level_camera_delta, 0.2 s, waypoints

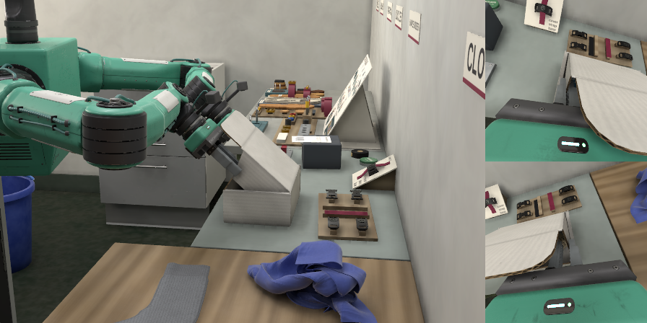R -15 388 1325, 72 68 -13, -21 4 -98, 14. L 39 401 1520, 72 68 -12, -13 -4 -99, 3. Base. Camera 513, 0 27 96, 100 0 0

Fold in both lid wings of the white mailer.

R477481484500499501499 L500502500501500500502 B500500500
